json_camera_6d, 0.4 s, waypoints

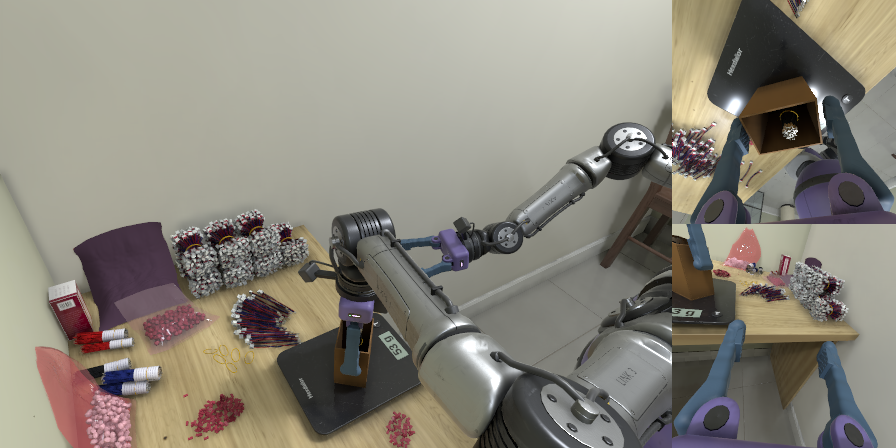R 142 77 902, -97 23 -5, -18 -58 80, 90. L 31 186 699, -2 81 59, 17 -57 80, 90. Camera 649, 2 -81 -59
{"right": {"position": [0.142, 0.077, 0.902], "rotation": [-0.152, -0.782, -0.604, -0.176, -0.580, 0.796], "gripper": 0.090}, "left": {"position": [0.031, 0.186, 0.699], "rotation": [-0.985, -0.118, 0.128, 0.173, -0.574, 0.800], "gripper": 0.090}}

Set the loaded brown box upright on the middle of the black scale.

{"right": {"position": [0.142, 0.077, 0.902], "rotation": [-0.151, -0.783, -0.604, -0.175, -0.580, 0.796], "gripper": 0.090}, "left": {"position": [0.031, 0.183, 0.697], "rotation": [-0.984, -0.119, 0.130, 0.175, -0.574, 0.800], "gripper": 0.090}}
